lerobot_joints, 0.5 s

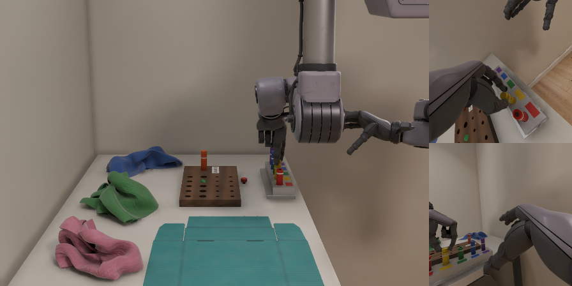R joints 16 -7 59 91 -66 -66, 489 61 132, -6 89 -44, 70 35 62, 96, tips 15 -12 123, 26 105 124, 5 106 125, -16 106 122, -40 102 103. L joints -16 0 112 8 -60 -12, 386 251 92, 0 0 -100, -98 19 0, 8, tips 15 -30 124, 22 -63 126, 5 -44 64, -12 -42 57, -28 -39 52. Torso joints 708. Base. Camera -1129 424 533, 97 0 -25, 0 -100 0
{"right_j1.pos": 16.0, "right_j2.pos": -6.6, "right_j3.pos": 59.2, "right_j4.pos": 91.4, "right_j5.pos": -65.8, "right_j6.pos": -66.2, "right_grip.pos": 100, "right_thumb_x.pos": 15.1, "right_thumb_y.pos": -12.1, "right_thumb_z.pos": 123.1, "right_index_x.pos": 25.9, "right_index_y.pos": 105.5, "right_index_z.pos": 124.4, "right_middle_x.pos": 5.0, "right_middle_y.pos": 106.4, "right_middle_z.pos": 125.3, "right_ring_x.pos": -16.1, "right_ring_y.pos": 106.2, "right_ring_z.pos": 121.7, "right_little_x.pos": -39.7, "right_little_y.pos": 102.0, "right_little_z.pos": 103.2, "left_j1.pos": -15.9, "left_j2.pos": 0.1, "left_j3.pos": 112.2, "left_j4.pos": 7.6, "left_j5.pos": -60.2, "left_j6.pos": -12.3, "left_grip.pos": 8, "left_thumb_x.pos": 14.6, "left_thumb_y.pos": -30.4, "left_thumb_z.pos": 124.0, "left_index_x.pos": 21.9, "left_index_y.pos": -62.9, "left_index_z.pos": 125.5, "left_middle_x.pos": 5.0, "left_middle_y.pos": -44.2, "left_middle_z.pos": 64.5, "left_ring_x.pos": -11.7, "left_ring_y.pos": -42.0, "left_ring_z.pos": 57.4, "left_little_x.pos": -27.6, "left_little_y.pos": -39.4, "left_little_z.pos": 51.7, "t1.pos": 708.1, "forward.pos": 0.0, "left.pos": 0.0, "turn_left.pos": 0.0}

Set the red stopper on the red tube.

{"right_j1.pos": 16.1, "right_j2.pos": -6.6, "right_j3.pos": 59.2, "right_j4.pos": 91.4, "right_j5.pos": -65.8, "right_j6.pos": -66.2, "right_grip.pos": 100, "right_thumb_x.pos": 15.0, "right_thumb_y.pos": -12.0, "right_thumb_z.pos": 123.1, "right_index_x.pos": 25.9, "right_index_y.pos": 105.4, "right_index_z.pos": 124.4, "right_middle_x.pos": 5.0, "right_middle_y.pos": 106.3, "right_middle_z.pos": 125.3, "right_ring_x.pos": -16.1, "right_ring_y.pos": 106.2, "right_ring_z.pos": 121.8, "right_little_x.pos": -39.7, "right_little_y.pos": 102.0, "right_little_z.pos": 103.2, "left_j1.pos": -14.6, "left_j2.pos": 3.1, "left_j3.pos": 112.5, "left_j4.pos": 8.6, "left_j5.pos": -61.4, "left_j6.pos": -9.1, "left_grip.pos": 15, "left_thumb_x.pos": 14.6, "left_thumb_y.pos": -26.1, "left_thumb_z.pos": 124.0, "left_index_x.pos": 21.9, "left_index_y.pos": -67.1, "left_index_z.pos": 125.5, "left_middle_x.pos": 5.0, "left_middle_y.pos": -43.5, "left_middle_z.pos": 73.6, "left_ring_x.pos": -11.6, "left_ring_y.pos": -40.3, "left_ring_z.pos": 64.7, "left_little_x.pos": -27.4, "left_little_y.pos": -37.3, "left_little_z.pos": 58.0, "t1.pos": 708.0, "forward.pos": 0.0, "left.pos": 0.0, "turn_left.pos": 0.0}
